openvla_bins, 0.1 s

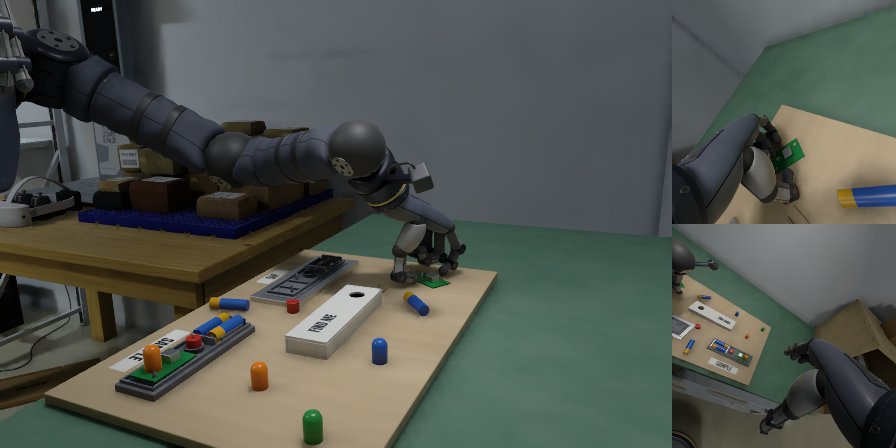R -315 -129 507, 3 97 24, 83 11 -55, 96, tips 15 -12 123, 21 106 124, 4 106 125, -13 107 122, -28 104 102. L 128 81 801, 3 97 25, -85 15 -50, 26, tips 16 -18 106, 16 -76 108, 6 -43 74, -10 -40 66, -21 -39 60. Camera 286, -3 -97 -24

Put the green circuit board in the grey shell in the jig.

128 128 128 128 128 128 255 128 128 128 128 128 128 128 128 128 128 128 128 128 128 128 128 128 128 128 128 128 70 128 128 128 128 128 128 128 128 128 128 128 128 128 128 128
